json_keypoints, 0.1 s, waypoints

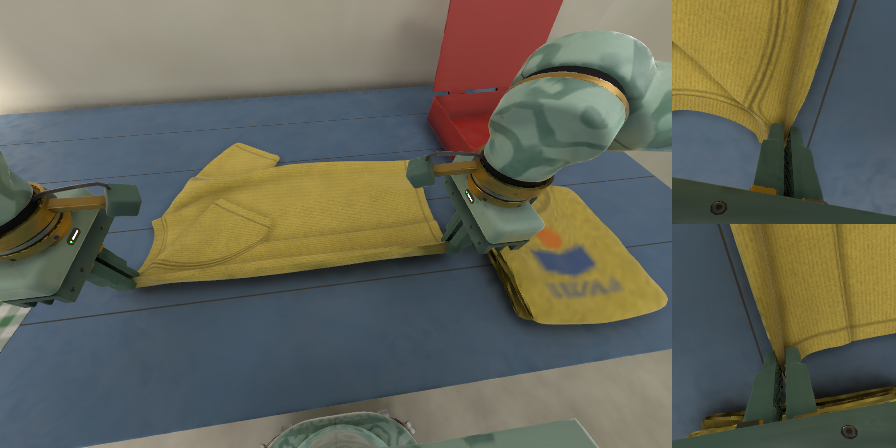R 407 -202 42, 2 0 -100, 100 1 2, 5. L 405 258 40, 3 0 -100, -100 -1 -3, 3. Base. Head -7 54. Camera 241 -8 351, 58 -7 -81, -12 -99 0
{"right": {"points": [404.4, -201.5, 162.3, 394.1, -201.8, 42.1, 419.4, -201.5, 42.6]}, "left": {"points": [401.6, 257.6, 160.4, 393.5, 258.0, 40.1, 416.9, 258.3, 40.8]}, "base": [0.0, 0.0, 0.000], "head": [-0.120, 0.949]}

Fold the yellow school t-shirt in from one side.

{"right": {"points": [394.7, -202.9, 148.6, 380.7, -203.2, 28.7, 407.7, -203.0, 28.5]}, "left": {"points": [389.6, 258.5, 148.1, 381.2, 258.9, 27.9, 401.5, 259.1, 28.2]}, "base": [0.2, -0.2, 0.000], "head": [-0.119, 0.946]}
